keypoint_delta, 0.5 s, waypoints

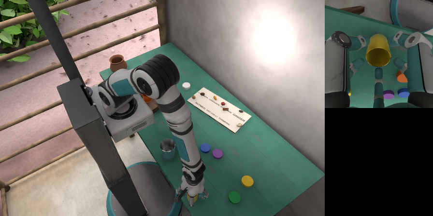R 48 1053 377, -1 100 0, 14 0 99, 63, tips 0 -40 147, 37 -12 147, 23 32 147, -24 32 146, -38 -13 146. Base. Camera 1123, -6 76 65, 100 9 0

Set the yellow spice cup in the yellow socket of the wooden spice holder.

R500515500504500516499501483t500511500i492502500m495493500r504494500l508502500 B500500500
